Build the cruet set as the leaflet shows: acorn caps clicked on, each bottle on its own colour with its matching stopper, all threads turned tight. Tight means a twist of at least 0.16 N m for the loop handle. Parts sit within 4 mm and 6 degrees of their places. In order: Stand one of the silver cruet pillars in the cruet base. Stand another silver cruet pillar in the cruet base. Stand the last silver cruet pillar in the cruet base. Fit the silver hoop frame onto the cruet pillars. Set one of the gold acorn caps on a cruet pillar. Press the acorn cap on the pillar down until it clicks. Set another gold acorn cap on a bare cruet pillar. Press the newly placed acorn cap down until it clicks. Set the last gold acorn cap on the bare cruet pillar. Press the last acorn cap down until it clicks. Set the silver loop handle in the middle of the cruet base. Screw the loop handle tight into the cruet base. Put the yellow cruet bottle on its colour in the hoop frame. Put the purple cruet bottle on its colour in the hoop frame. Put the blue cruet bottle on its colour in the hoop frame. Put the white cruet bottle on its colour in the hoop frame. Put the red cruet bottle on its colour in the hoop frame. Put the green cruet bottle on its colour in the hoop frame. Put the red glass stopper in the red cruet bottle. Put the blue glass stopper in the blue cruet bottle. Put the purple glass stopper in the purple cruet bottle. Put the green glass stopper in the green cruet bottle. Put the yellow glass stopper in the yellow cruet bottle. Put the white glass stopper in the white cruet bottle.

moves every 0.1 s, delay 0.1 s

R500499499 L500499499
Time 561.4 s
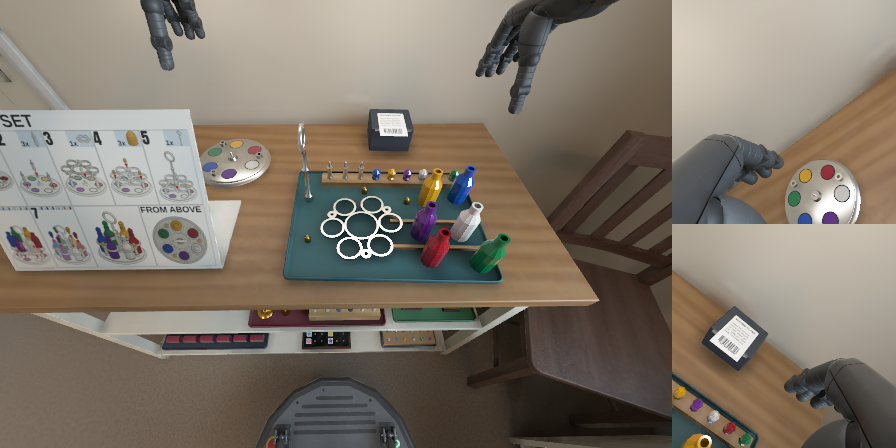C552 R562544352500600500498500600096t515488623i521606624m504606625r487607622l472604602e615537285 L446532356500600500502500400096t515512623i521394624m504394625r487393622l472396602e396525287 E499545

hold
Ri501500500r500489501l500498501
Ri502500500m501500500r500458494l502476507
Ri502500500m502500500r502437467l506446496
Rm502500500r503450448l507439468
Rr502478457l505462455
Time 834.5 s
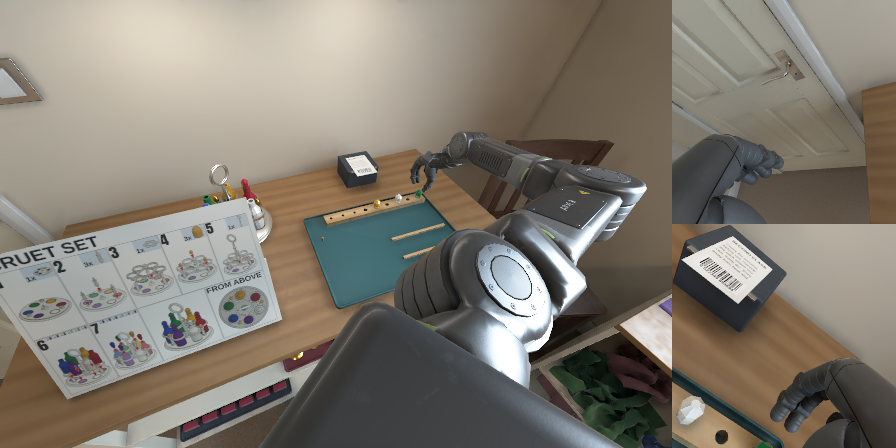C547 R574631420500600500465500594032t514523625i524571625m506570625r490540566l478539559e597563324 L356535269500600500581500442096t515512623i521394624m504394625r487393622l472396602e384541199 E446546

hold
R499498499
R500500499
R500507500
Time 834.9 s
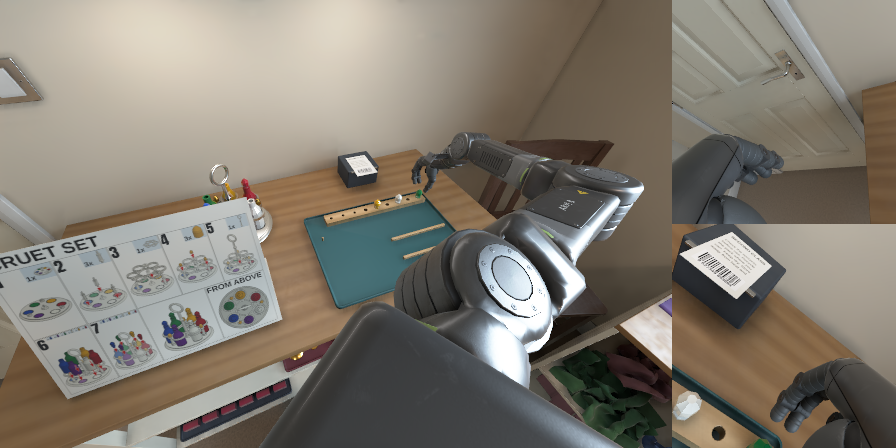C547 R574631420500600500465500594032t514523625i524571625m506570625r490540566l478539559e597563324 L356535269500600500581500442096t515512623i521394624m504394625r487393622l472396602e385541199 E446546

R499514500501500500500
R498517499
R498515499
R499508499
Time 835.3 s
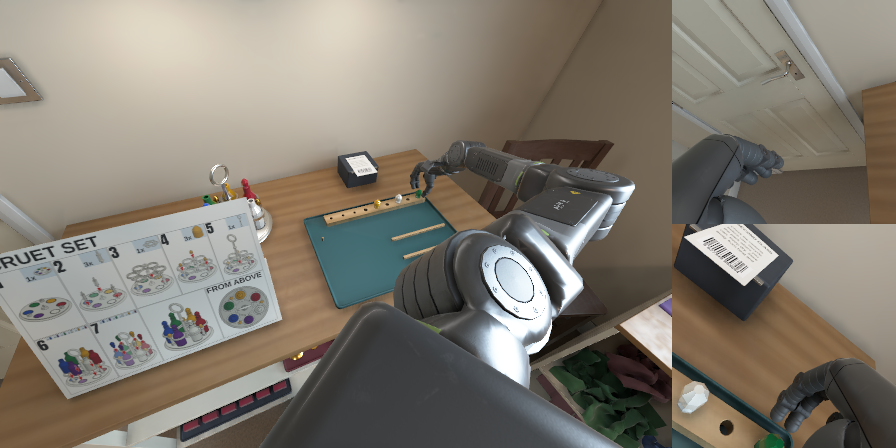C547 R574638420500600501465500594032t514523625i524571625m506570625r490540566l478539559e595565325 L356535269500600500581500442096t515512623i521394624m504394625r487393622l472396602e385541199 E446546

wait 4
R499499499
R498499499
hold
hold
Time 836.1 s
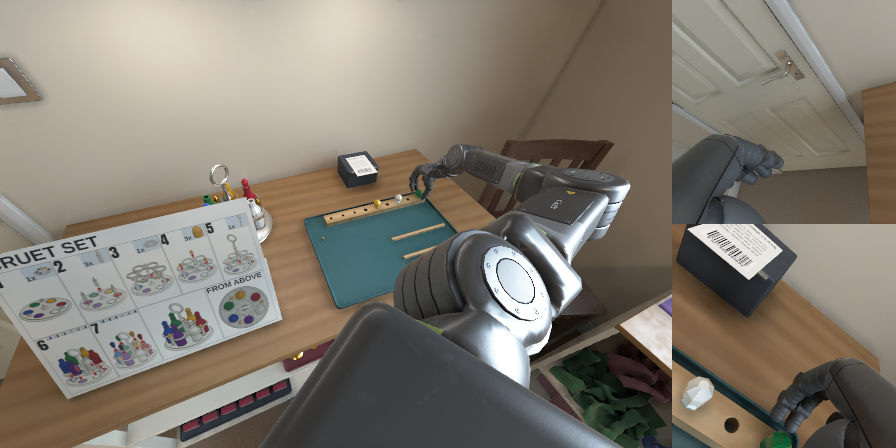C547 R573639420500600501465499594032t514523625i524571625m506570625r490540566l478539559e595565325 L356535269500600500581500442096t515512623i521394624m504394625r487393622l472396602e385541199 E446546

hold
Rt501506500i500496500m500495500
hold
Rt500506500i500496500m500495500
Rt500505500i500496500m500495500
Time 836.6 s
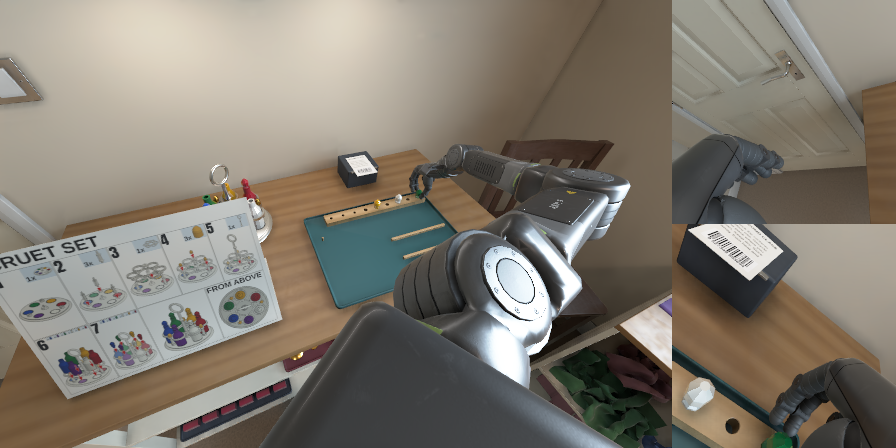C547 R573639420500600501465500594023t515528625i524567625m506566625r490540566l478539559e595565325 L356535269500600500581500442096t515512623i521394624m504394625r487393622l472396602e385541199 E446546

Rt500504500i500496500m500495500
Rt500505500i500496500m500495500
Rt500500499i500496500m500501500
Rt500500499i500496500m500501499
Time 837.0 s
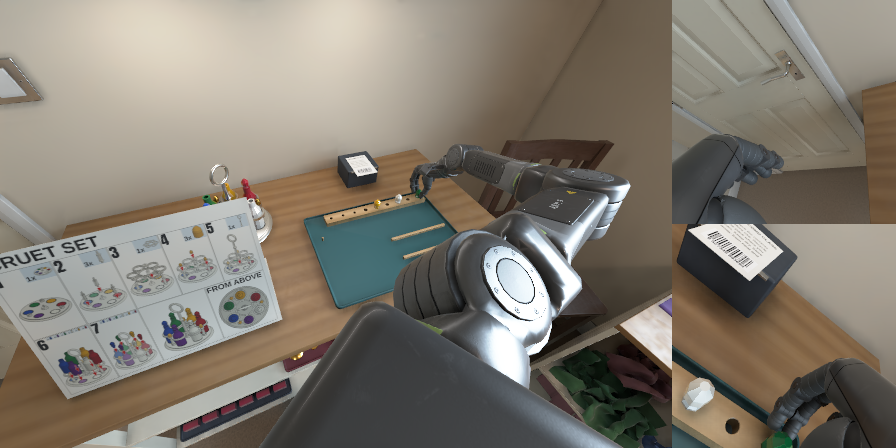C547 R573639420500600501465499594017t515531625i524562625m506562626r490540566l478539559e595565325 L356535269500600500581500442096t515512623i521394624m504394625r487393622l472396602e385541199 E446546

Ri500495500
Ri500495500
Ri500495500
Rt500504499i499499499m500499500
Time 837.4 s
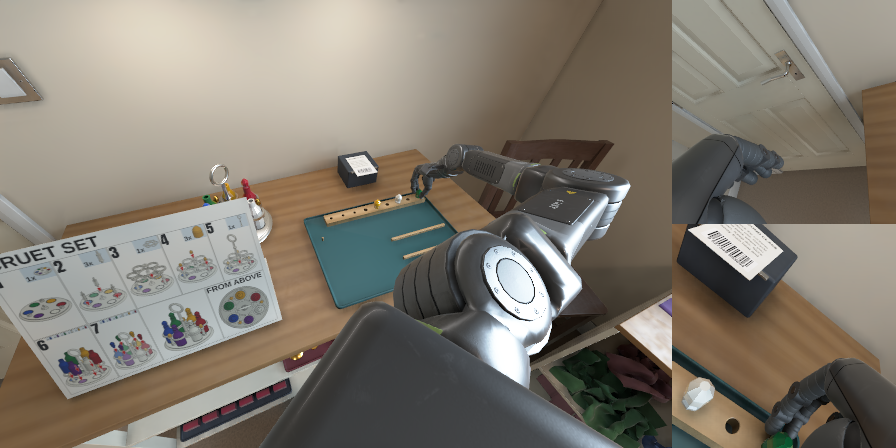C547 R573639420500600501465499594016t515530624i524557626m506564625r490540566l478539559e595565325 L356535269500600500581500442096t515512623i521394624m504394625r487393622l472396602e385541199 E446546

Rt501506499m500498500r500500498l500500498
Rr500500497l501500497
R499497499t501506499i500498499m500498499
R499495499i499496499m500497499r500500497l501501498
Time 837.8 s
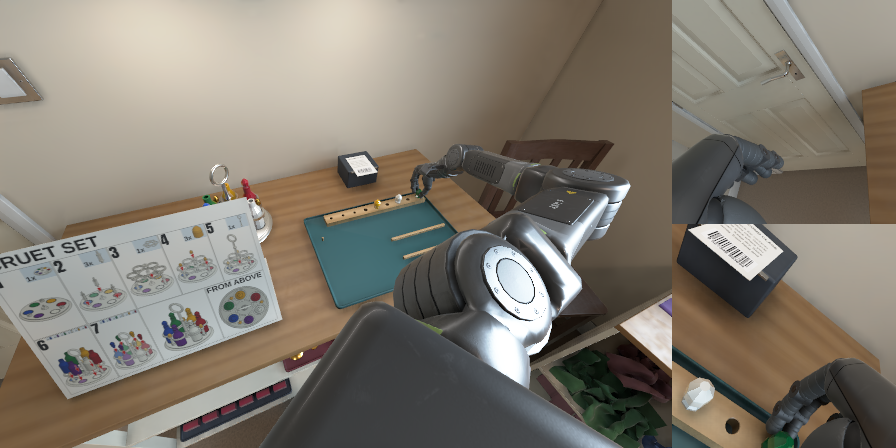C547 R573639420500600501465500594014t515532624i524559625m506563625r490540563l479539557e595565325 L356535269500600500581500442096t515512623i521394624m504394625r487393622l472396602e385541199 E446546

R499492499t500507499i499495499m500496499r500500497l500500498
R499487499t500507498l500500498
R493482499r500500497l500500498
R482477499t501508498l500501498
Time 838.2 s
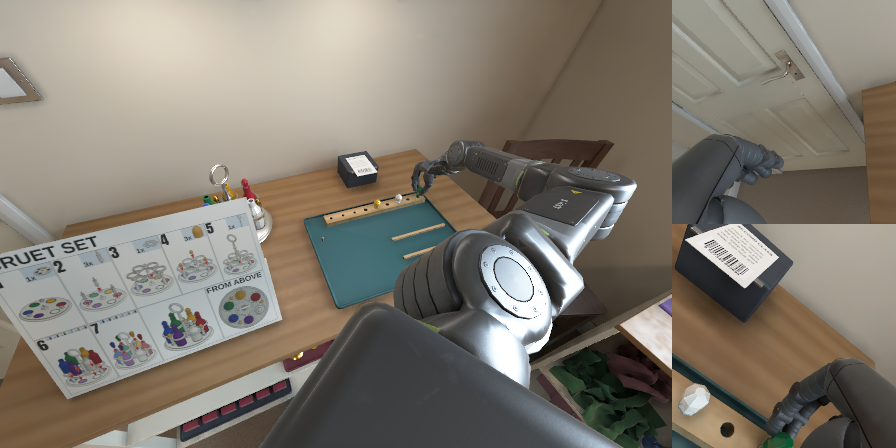C547 R572634420500600501465499594014t515532624i523558625m507563625r490540560l479540554e596563324 L356535269500600500581500442096t515512623i521394624m504394625r487393622l472396602e384541199 E446546

R468478499
R455483499500501500500r500501498l500501498e495491509
R448488499e491492514
R446489499500502500500e488495516
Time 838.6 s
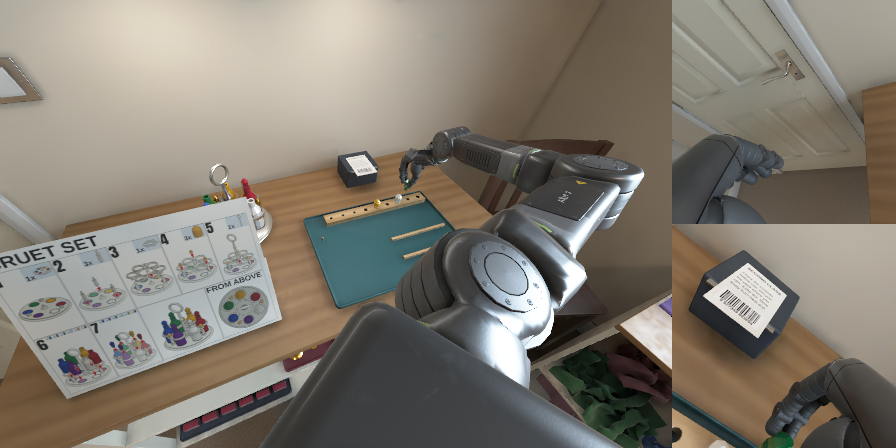C547 R556627419500600501466499594013t515532624i523558625m507563625r491541557l478541552e595559327 L356535269500600500581500442096t515512623i521394624m504394625r487393622l472396602e385541199 E446546

R447490498m499496498r499501499l500501499
R447489498500501500500
R447490498499501500500r499502499
R446489498500502500500
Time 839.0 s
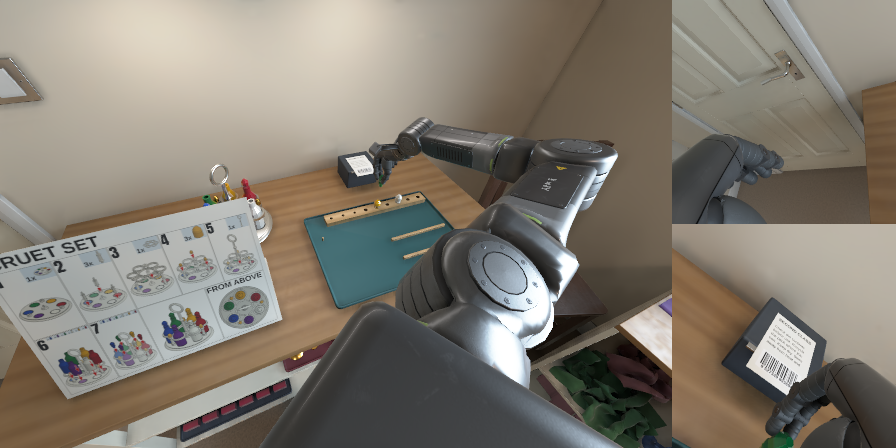C547 R533623419500600500468500595013t515532624i523558625m506562625r490542556l478542551e588556335 L356536269500600500581500442096t515512623i521394624m504394625r487393622l472396602e385541199 E446546

R447490498500502500500
R447490498500502500500
R447490498
R447489498500501500500
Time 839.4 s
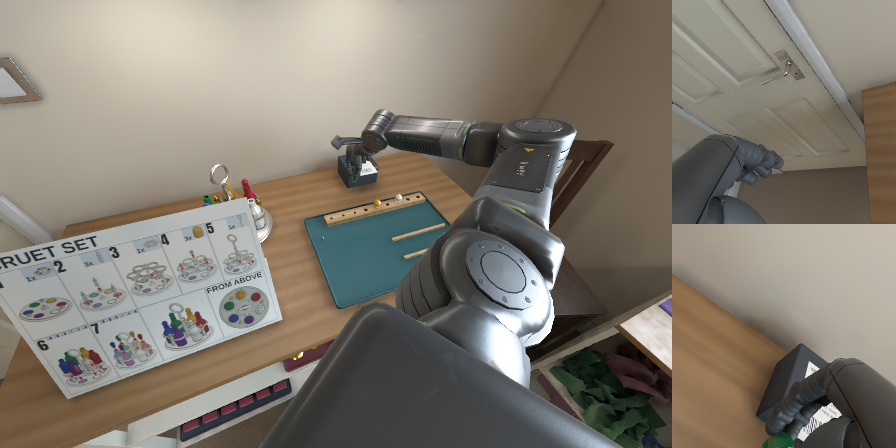C547 R511620418501600500470500595013t515532624i523558625m506562625r490543556l478542551e577553345 L356536269500600500581500442096t515512623i521394624m504394625r487393622l472396602e385541199 E446546

R448489498500502500500
R448490498
R448490498500502500500
R448489498e458491517
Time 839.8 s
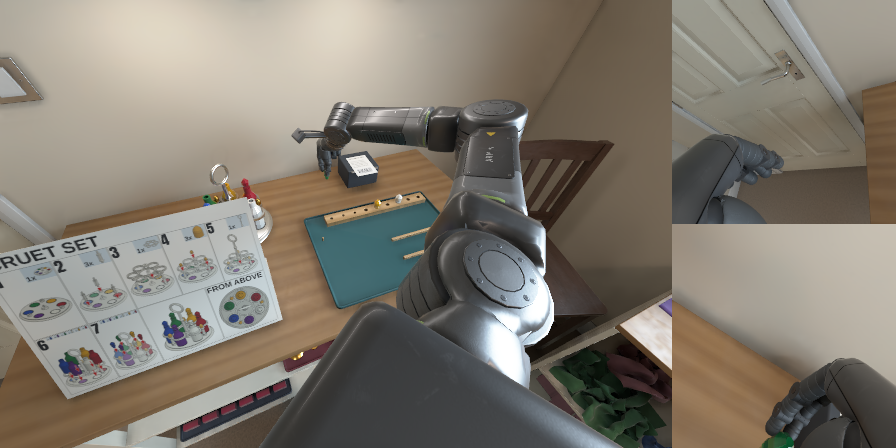C547 R489616418501600500473501596013t515532624i523558625m506562625r490543556l478542551e561551353 L356536269500600500581500442096t515512623i521394624m504394625r487393622l472396602e385541199 E446546

R447489498501502501500e456490515
R448489498e455490512
R448489498500502500500e451493509
R447488498500502500500
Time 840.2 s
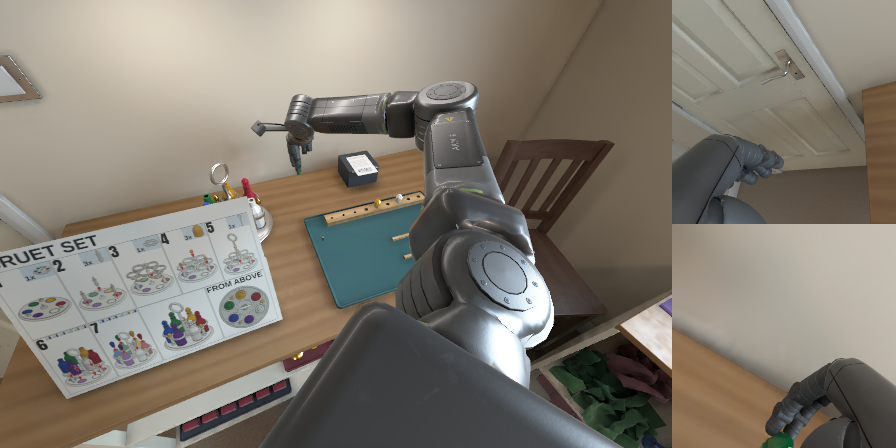C547 R469612417500600500475500597013t515532624i523558625m506562625r490543556l478542551e547547357 L356535269500600500581500442096t515512623i521394624m504394625r487393622l472396602e385541199 E446546

R448490497t500507498
R449490496501501500500
R448489493501502500500
R449488488
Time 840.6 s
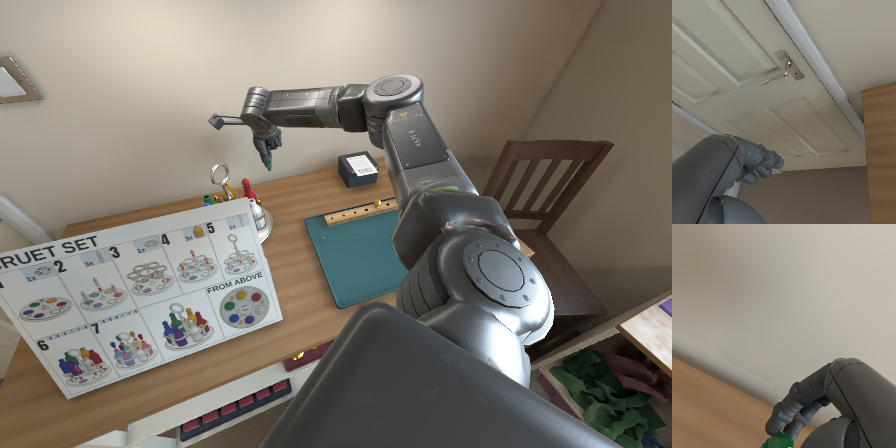C547 R444608416500600500478500597013t515532624i523558625m506562625r490543556l478542551e521546358 L356536269500600500581500442096t515512623i521394624m504394625r487393622l472396602e385541199 E446546

R451488481500501500500e453495491
R455489475500501500500e459494489
R460488469501502500500e465494489
R463488463e471495489
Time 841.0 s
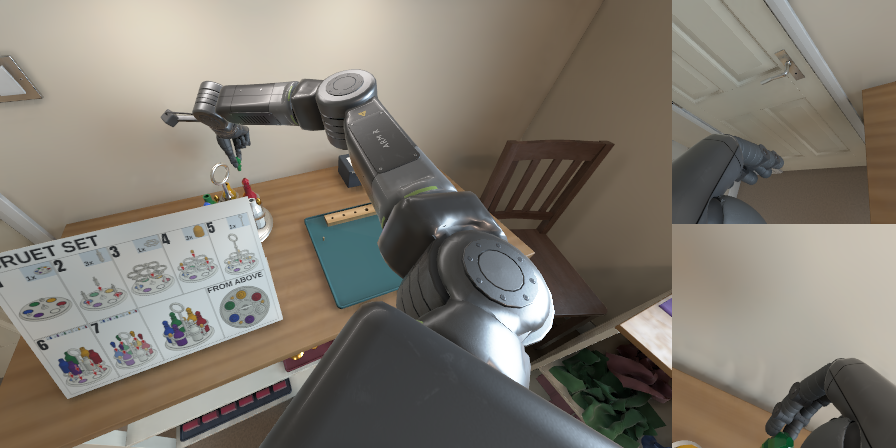C547 R425604406501600500479500598013t515532624i523558625m506562625r490543556l478542551e504543354 L356535269500600500581500442096t515512623i521394624m504394625r487393622l472396602e386541199 E446546

R468491459e474495490
R469493457500501501500e475495489
R475503463
R484514476
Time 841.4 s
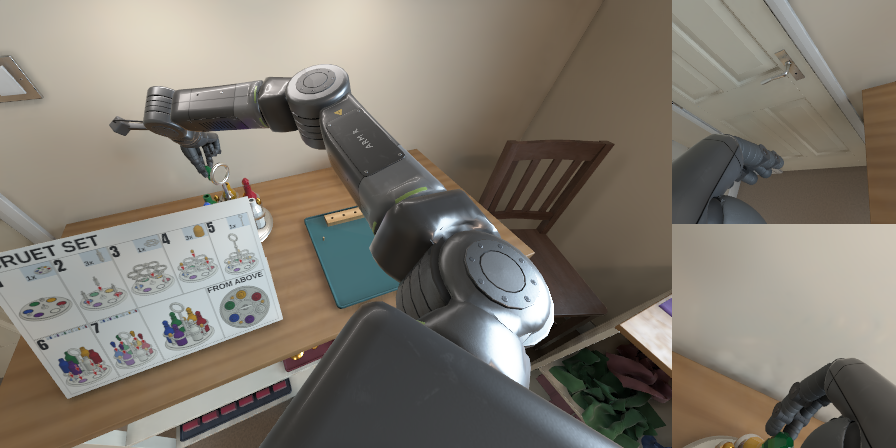C547 R412602390500600501481499598013t515532624i523558625m506562625r490543556l478542551e494542350 L356535269500600500581500442096t515512623i521394624m504394625r487393622l472396602e386541199 E446546

R493519488
R499510496
hold
hold
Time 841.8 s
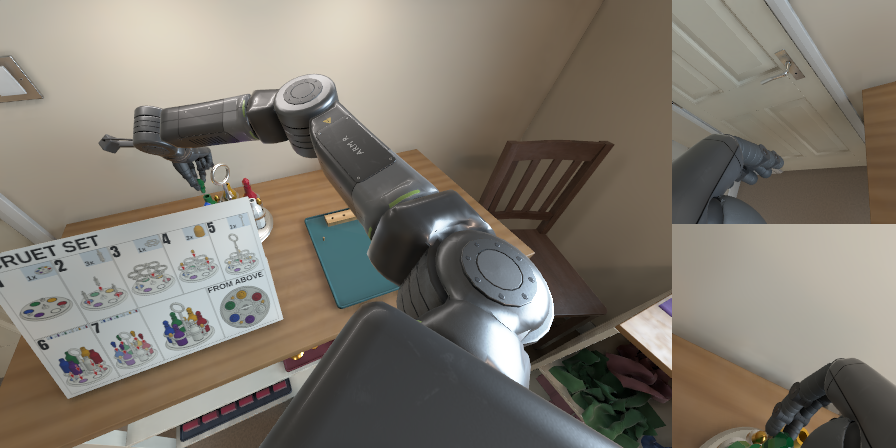C547 R410608387500600500481500598013t515532624i523558625m506562625r490543556l478542551e492544349 L356536269500600500581499442096t515512623i521394624m504394625r487393622l472396602e386541199 E446546

hold
hold
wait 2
R502499499
hold
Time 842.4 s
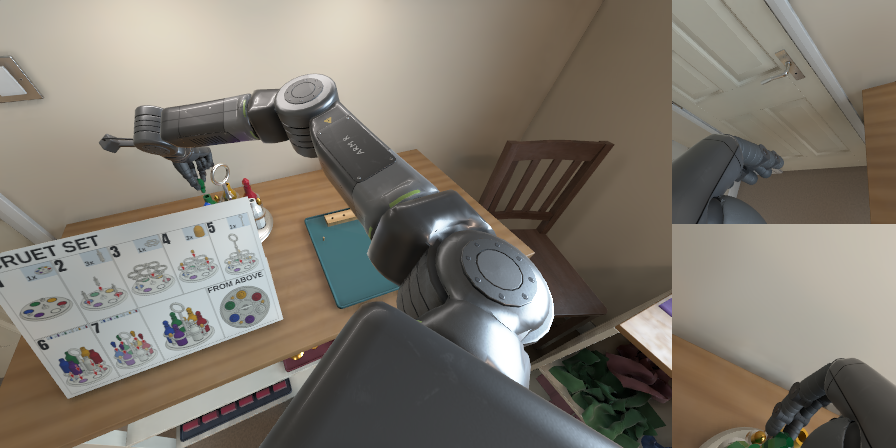C547 R410607387500600500481500598013t515532624i523558625m506562625r490543556l478542551e492544349 L356535269500600500581500442096t515512623i521394624m504394625r487393622l472396602e386541199 E446546

R502498500
R501498500
hold
R500501499t499508498i500497499
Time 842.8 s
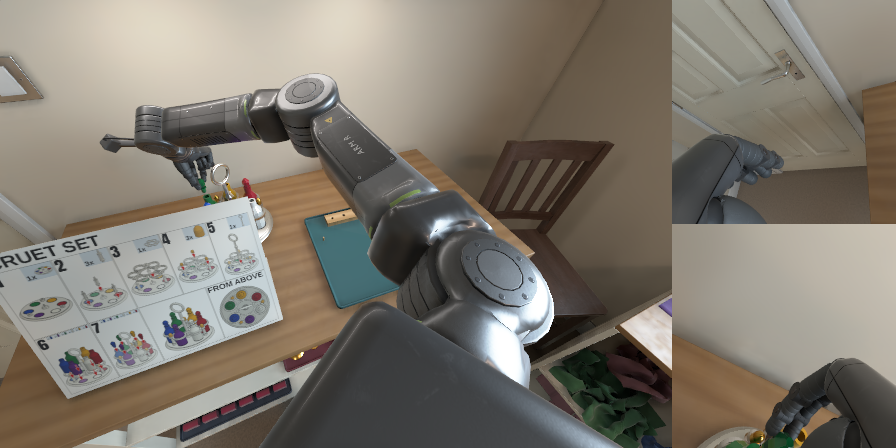C547 R410607387500600500481500598013t515532624i523558625m506562625r490543556l478542551e493544349 L356535269500600500581500442096t515512623i521394624m504394625r487393622l472396602e386541199 E446546

R500504499
R500505499
R501504499
R501504499
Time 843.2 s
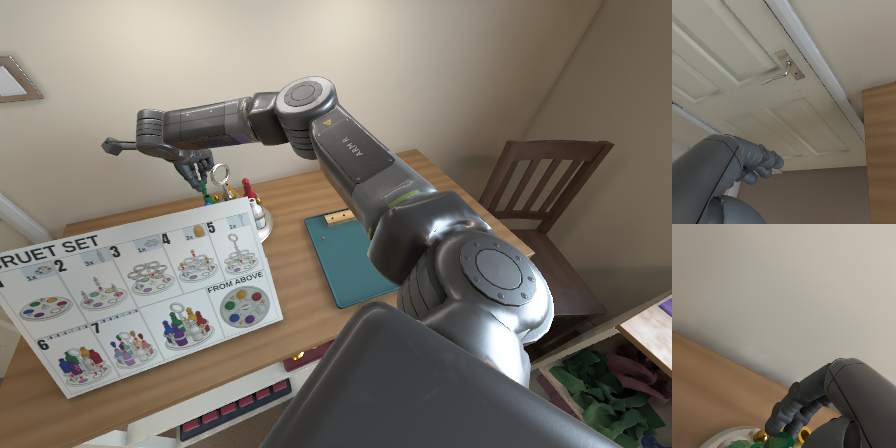C547 R410610387500600500481500598013t514532624i524557625m506563625r490543556l478542551e492545349 L356535269500600500581500442096t515512623i521394624m504394625r487393622l472396602e386541199 E446546

R501505500
R502505501
R502504501
R501503500
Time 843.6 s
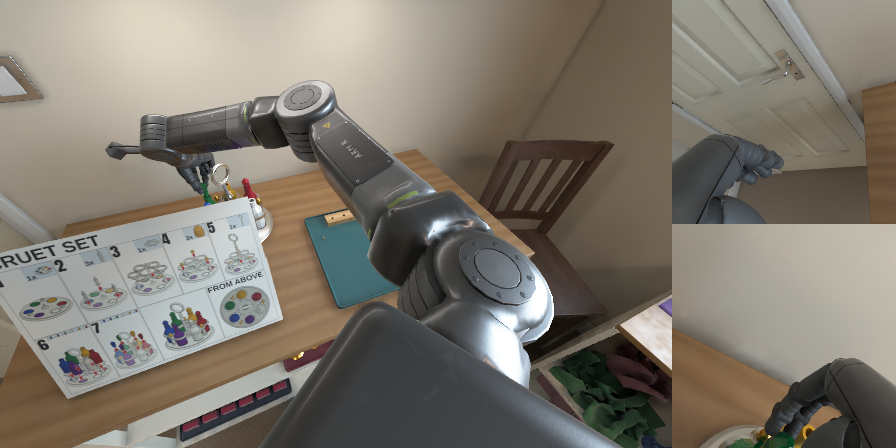C547 R410612388500600500481500598013t514532624i524557625m506563625r490543556l478542551e492547349 L356535269500600500581500442096t515512623i521394624m504394625r487393622l472396602e386541199 E446546

R501504499
R501504499t501507498
R501504499
R500504499
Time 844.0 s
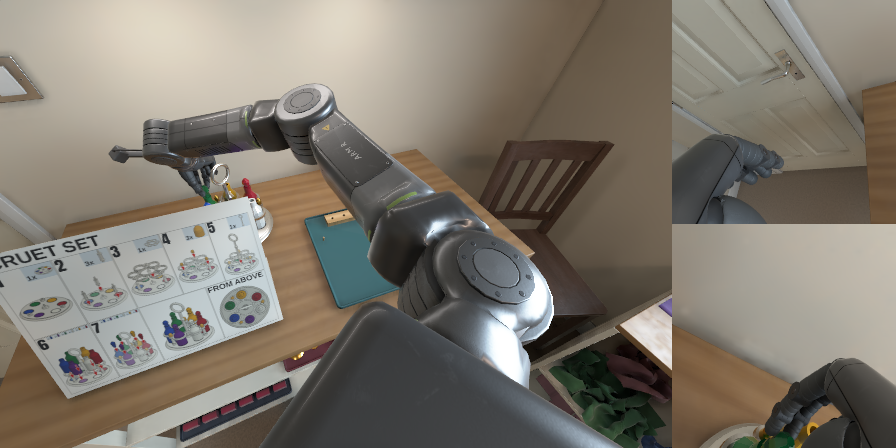C547 R410614387500600500481500598013t514532624i524557625m506563625r490543556l478542551e492548349 L356535269500600500581500442096t515512623i521394624m504394625r487393622l472396602e386541199 E446546

R501503499
R501501499
hold
hold
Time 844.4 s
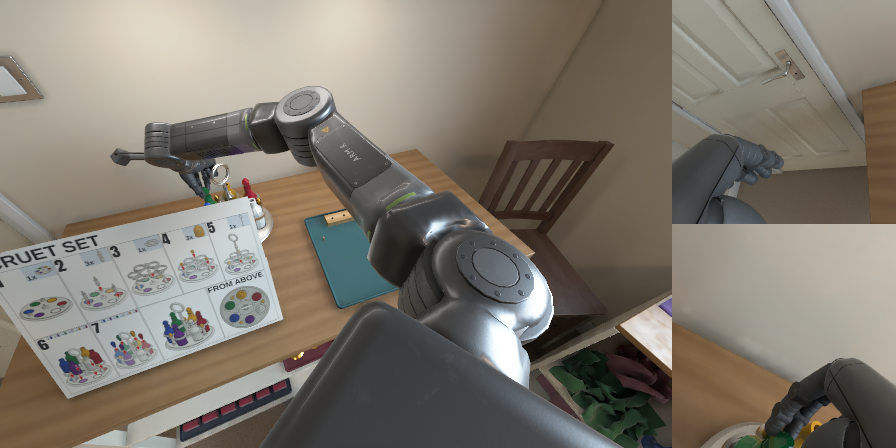C547 R410615387500600500481500598013t514532624i524557625m506563625r490543556l478542551e492549349 L356535269500600500581500442096t515512623i521394624m504394625r487393622l472396602e386541199 E446546

hold
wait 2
R501500499
hold
hold
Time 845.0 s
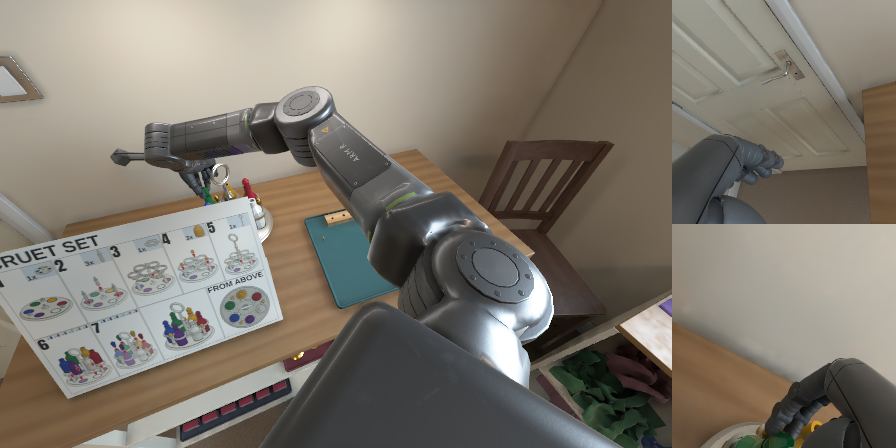C547 R410615387500600500481500598013t514532624i524557625m506563625r490543556l478542551e492549349 L356535269500600500581500442096t515512623i521394624m504394625r487393622l472396602e386541199 E446546

R501500500500499500500t501507498
R501500500500498500500t501503500i500499500m500498500
R502499500500498500500t500499500i500501500m500501500
R501499499500498500500
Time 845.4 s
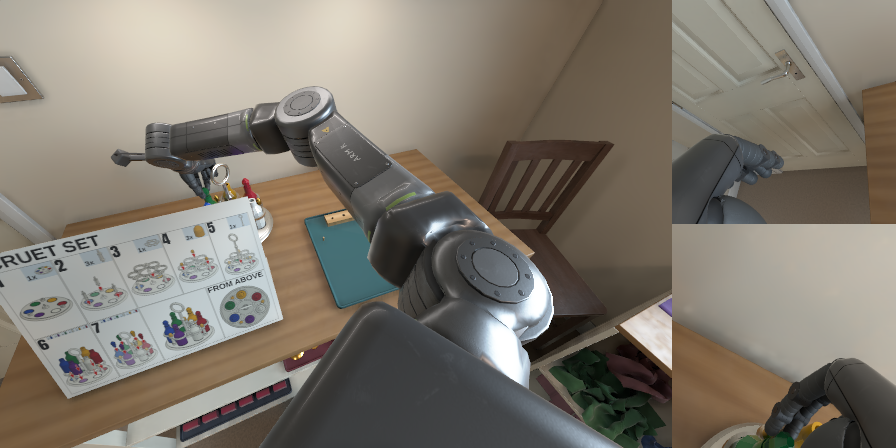C547 R410615388500600500479500598014t514531624i524558625m506563625r490543556l478542551e492549350 L356535269500600500581500442096t515512623i521394624m504394625r487393622l472396602e386541199 E446546

R501498499t500498500i500502500m500502500
R501494500t500498500i500503500m500503500
R501479500t500496500i500505500m500505500e500489500
R502464500t500493500i500511500m500506500r500498504l500499501e502481500
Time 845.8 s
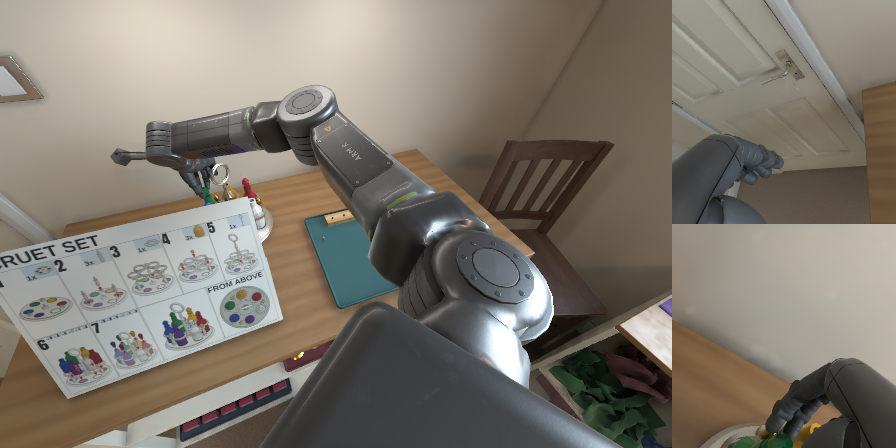C547 R410612387500600500478500597020t514529624i524561625m506567625r490543556l478542551e493546349 L356535269500600500581500442096t515512623i521394624m504394625r487393622l472396602e386541199 E446546

R504452503t500495500m500504500r500499504l501498505e504476500
R508449509t501497500r500500505l500498504
R516459519m501500500r500499505l501499506
R524470530499499500500r500499505
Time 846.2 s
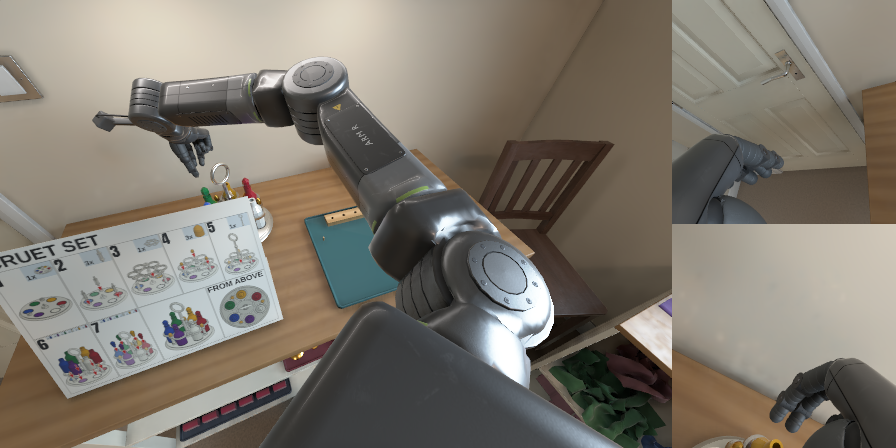C547 R413593392500600501478500597032t515524624i524570625m506571625r490541562l478540556e497538351 L356535269500600500581500442096t515512623i521394624m504394625r487393622l472396602e386541199 E446546

R530489538500498500500r500499503l501500503
R534504539r500500502
R539514534500499500500l500500501e528507510
R542515527500499500500
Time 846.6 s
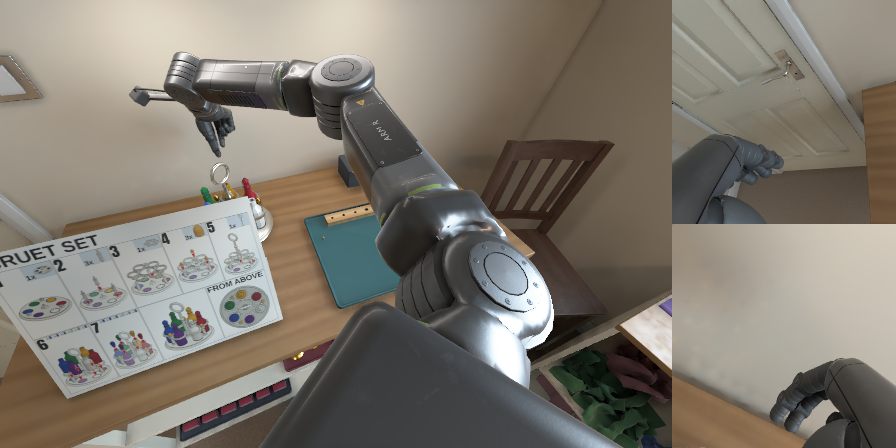C547 R427593407500600500476500597032t515523624i524570625m507570625r490540566l479539559e508539355 L356535269500600500581500442096t515512623i521394624m504394625r487393622l472396602e386541199 E446546

R546515519500498500500
R549516511
R551516505500499500500
R552516501500498500500
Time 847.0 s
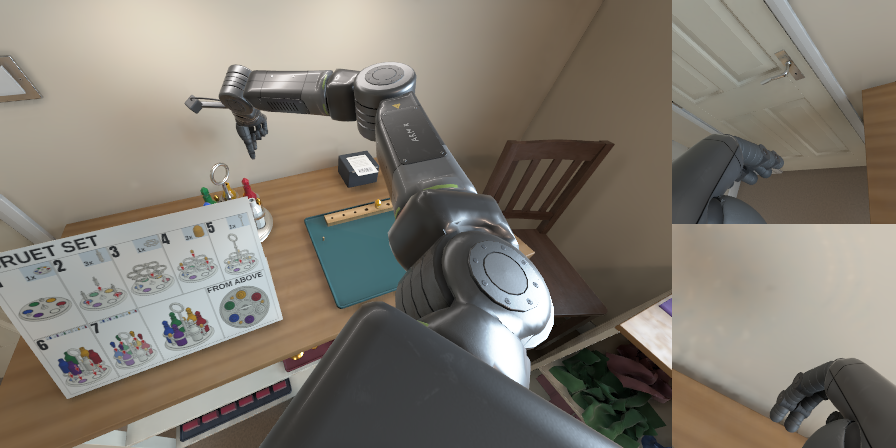C547 R447600414500600500474500596032t515523624i524570625m507570625r490541566l479539559e527543358 L356535269500600500581500442096t515512623i521394624m504394625r487393622l472396602e385541199 E446546

R552515497e550506499
R552514495500498500500e549505496 Le499499499
R552514493
R552515492500498500500
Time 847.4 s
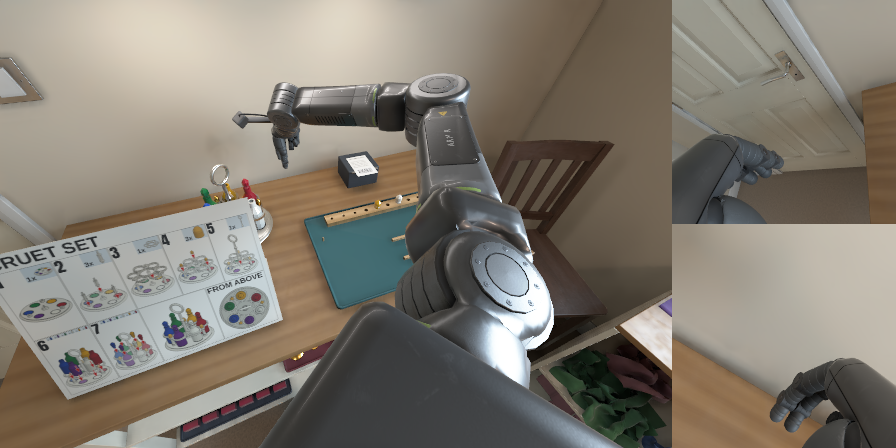C547 R469607413500600500471500596032t515523624i524570625m507570625r490541566l479539559e548545357 L356535269501600500581499442096t515512623i521394624m504394625r487393622l472396602e385540198 E446546

R551512493500498500500
R551515493
R552515493499499500500
R551514493500498500500
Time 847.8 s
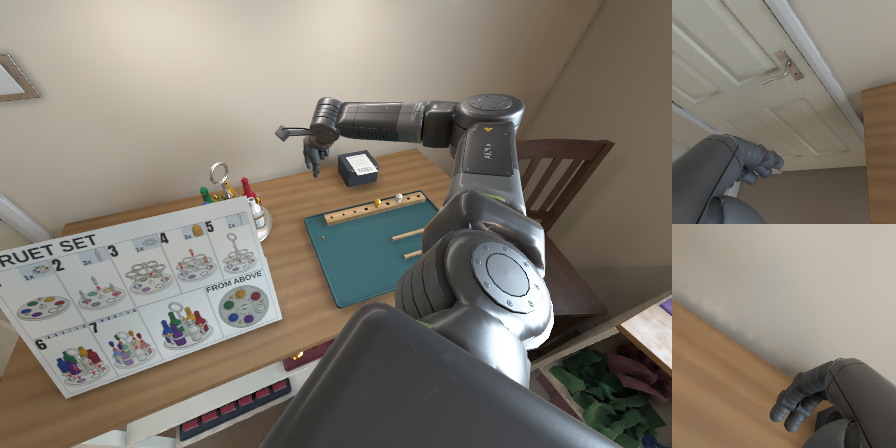C547 R491614410500600500469500595032t515523624i524570625m507570625r490541566l479539559e568551350 L356535269500600500581500442096t515512623i521394624m504394625r487393622l472396602e385540198 E446546

R552514493
R552515493500499500500
R551514494499499500500
R551514493
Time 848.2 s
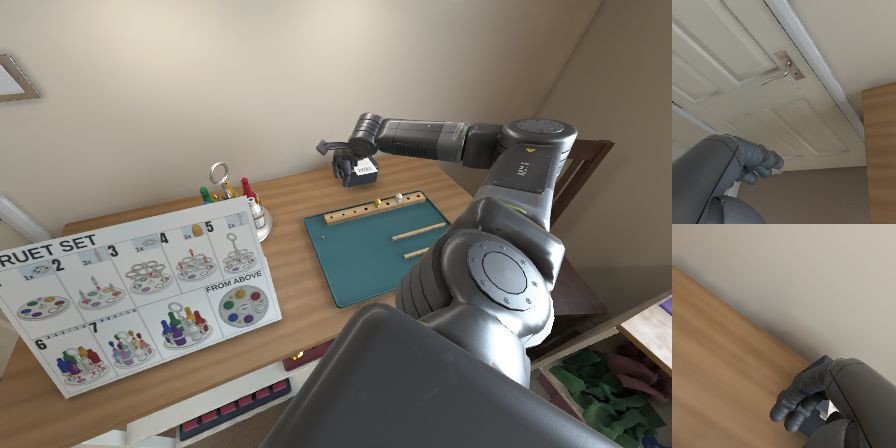C547 R513620408500600500467500594032t515523624i524570625m507570625r490541566l479539559e584555339 L356535269500600500581500442096t515512623i521394624m504394625r487393622l472396602e385540199 E446546

R551515493500499500500e528508471
R549516493e525508472
R541516495500499500500e519506477
R529515496
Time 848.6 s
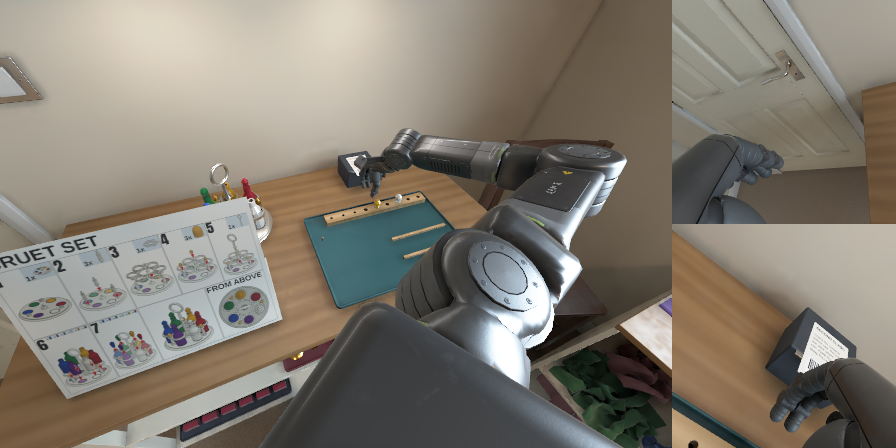C547 R533628406500600500466500594032t515523624i524570625m507570625r490541566l479539559e594559329 L356535269500600500581500442096t515512623i521394624m504394625r487393622l472396602e385541199 E446546

R515510498
R504503499
hold
hold
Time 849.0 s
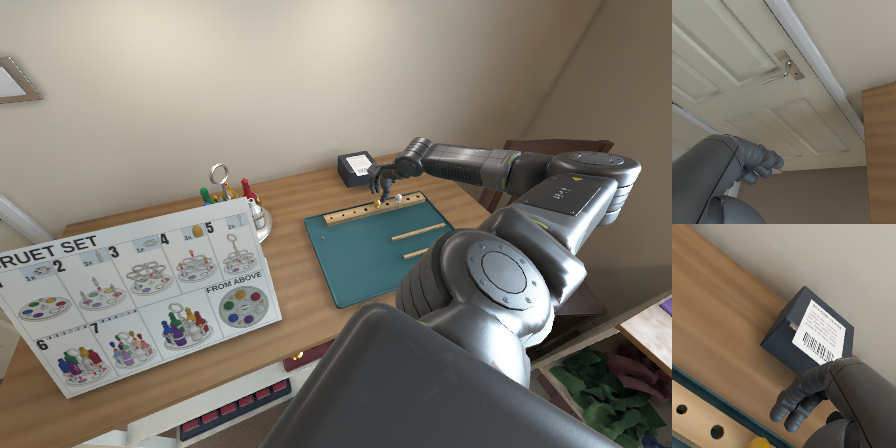C547 R537631406500600500465500594032t515523624i524570625m507570625r490541566l479539559e595559327 L356535269500600500581500442096t515512623i521394624m504394625r487393622l472396602e385541198 E446546

hold
hold
R499498499
R498498499
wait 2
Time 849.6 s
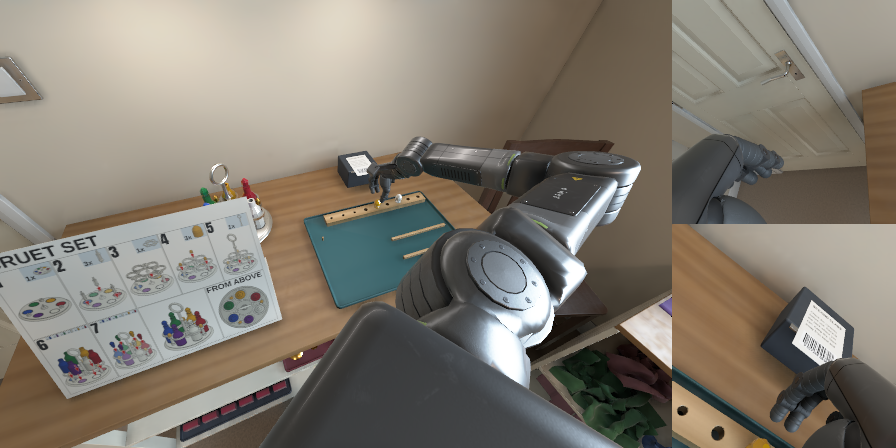C547 R536631406500600500465500594032t515523624i524570625m507570625r490541566l479539559e595559327 L356535269500600500581500442096t515512623i521394624m504394625r487393622l472396602e385541199 E446546

hold
R500507499
R500515500501499500500
R500519500
R499517500
